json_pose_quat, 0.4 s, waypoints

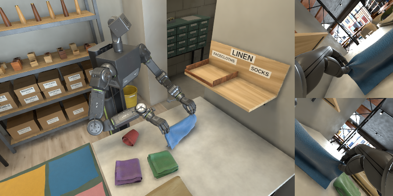R 490 -192 115, 55 -9 -83, 82 -13 55, 4, tips 15 34 103, 18 50 106, 4 51 105, -10 45 103, -23 46 92. L 566 26 114, 51 -20 -84, -78 30 -55, 3, tips 14 -34 103, 18 -50 105, 4 -49 104, -11 -45 102, -24 -46 91. Base. Camera 827 -860 907, -45 67 -58, 86 51 -8
{"right": {"position": [0.490, -0.192, 0.115], "rotation": [0.218, 0.729, 0.621, 0.188], "gripper": 0.004, "thumb": [0.015, 0.034, 0.103], "index": [0.018, 0.050, 0.106], "middle": [0.004, 0.051, 0.105], "ring": [-0.010, 0.045, 0.103], "little": [-0.023, 0.046, 0.092]}, "left": {"position": [0.566, 0.026, 0.114], "rotation": [0.161, -0.542, 0.790, -0.235], "gripper": 0.003, "thumb": [0.014, -0.034, 0.103], "index": [0.018, -0.050, 0.105], "middle": [0.004, -0.049, 0.104], "ring": [-0.011, -0.045, 0.102], "little": [-0.024, -0.046, 0.091]}, "base": [0.000, 0.000, 0.000]}

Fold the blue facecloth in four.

{"right": {"position": [0.449, -0.178, 0.075], "rotation": [0.219, 0.730, 0.620, 0.188], "gripper": 0.000, "thumb": [0.014, 0.042, 0.100], "index": [0.017, 0.043, 0.102], "middle": [0.003, 0.048, 0.103]}, "left": {"position": [0.525, 0.040, 0.075], "rotation": [0.165, -0.541, 0.789, -0.238], "gripper": 0.000, "thumb": [0.014, -0.042, 0.100], "index": [0.017, -0.043, 0.103], "middle": [0.004, -0.047, 0.103], "little": [-0.024, -0.047, 0.091]}}
